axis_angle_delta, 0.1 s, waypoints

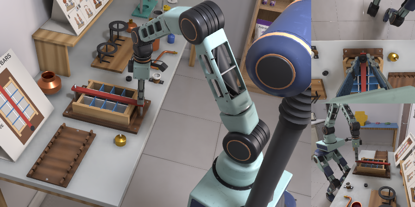R 503 -116 873, 0 0 -100, -58 82 1, 26. Base. Camera -145 747 1807, 41 -62 -67, -80 -60 6

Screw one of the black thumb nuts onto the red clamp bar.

position: -0.1 -0.3 0.0; rotation: -0.01 0.01 -1.00 34.4; gripper: 0.0
base: 0.0 0.0 0.0
